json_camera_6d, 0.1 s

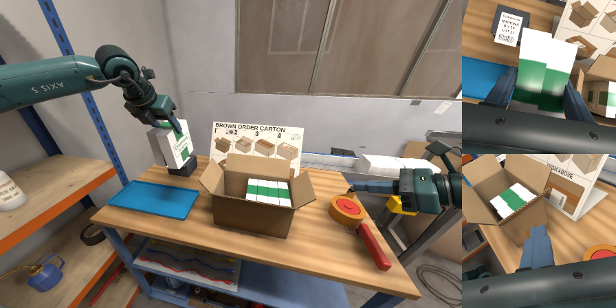R 337 84 403, -63 10 77, 70 -36 62, 0. L -199 -82 492, 12 44 89, 98 11 -19, 58. Base. Head 8 30. Camera 506, 0 -87 -50
{"right": {"position": [0.337, 0.084, 0.403], "rotation": [-0.340, -0.928, -0.152, 0.702, -0.358, 0.616], "gripper": 0.000}, "left": {"position": [-0.199, -0.082, 0.492], "rotation": [0.175, -0.891, 0.418, 0.977, 0.105, -0.185], "gripper": 0.058}, "base": [0.000, 0.000, 0.000], "head": [0.139, 0.523]}

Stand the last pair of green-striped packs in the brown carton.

{"right": {"position": [0.337, 0.084, 0.403], "rotation": [-0.340, -0.928, -0.152, 0.701, -0.358, 0.616], "gripper": 0.000}, "left": {"position": [-0.144, -0.077, 0.483], "rotation": [0.169, -0.892, 0.418, 0.979, 0.102, -0.179], "gripper": 0.056}, "base": [0.000, 0.000, 0.000], "head": [0.137, 0.523]}
